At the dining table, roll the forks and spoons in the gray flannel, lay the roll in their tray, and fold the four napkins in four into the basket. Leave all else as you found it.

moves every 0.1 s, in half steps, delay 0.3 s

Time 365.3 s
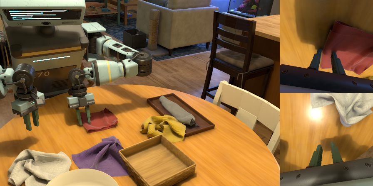C528 R403664471500600500450500413024e327621461 L446683509518594470589497545028e508625554

L498508499500500500496
hold
L500508500501502502496
hold
L500508500499500502496
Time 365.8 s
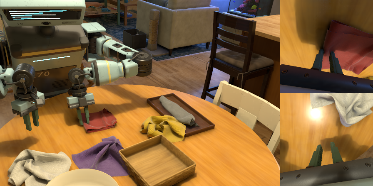C528 R403664471500600500450500413024e327621461 L446683509518594470589497545019e507625554

hold
L498508499502500501497
hold
L500508500500500500497
L500508500499500502500
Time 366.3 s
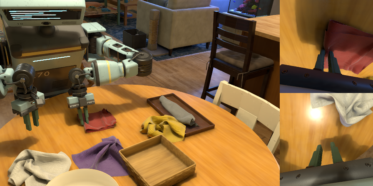C528 R403664471500600500450500413024e327621461 L446683509518594470589497545012e508625554

hold
hold
hold
hold
L504490501
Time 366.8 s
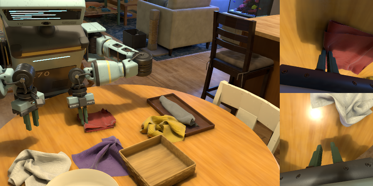C528 R403664471500600500450500413024e327621461 L446683509517594470589498545006e508625554

L507472504
L513452504
L519442507
L523438508
L526438511
L528440510e520458531
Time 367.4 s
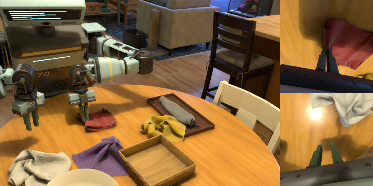C528 R403664471500600500450500413024e327621461 L447678510517594470590498545006e509622555

L531442509
L533442507
L535444508500498500500
L538444505500496500500
L539446501
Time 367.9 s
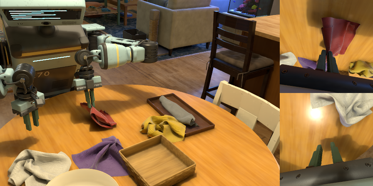C528 R403664471500600500450500413024e327621461 L454663512517594470590498545006e514612563

L542448497500498500500
L545452496500496500500
L548456491498496499500
L552460486
L554466478498498499500
